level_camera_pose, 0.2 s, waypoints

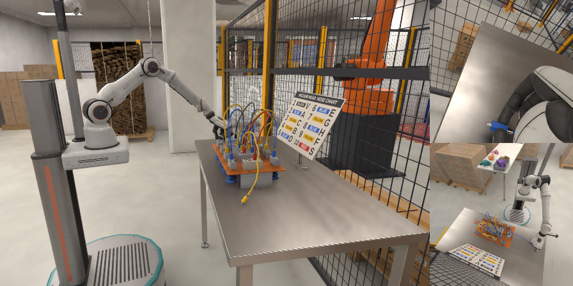R 53 475 1694, 2 99 16, 99 0 -12, 0, tips 24 50 154, 26 79 156, 9 64 89, -14 61 80, -31 59 73. Base. Camera 1368, 0 28 96, 100 1 0
R513619673502599516599500488000t500500500i500500500m500500500r500500500l500500500 B500500500

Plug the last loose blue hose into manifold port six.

R513616673502599516599500488000t503523488i505478487l501500501
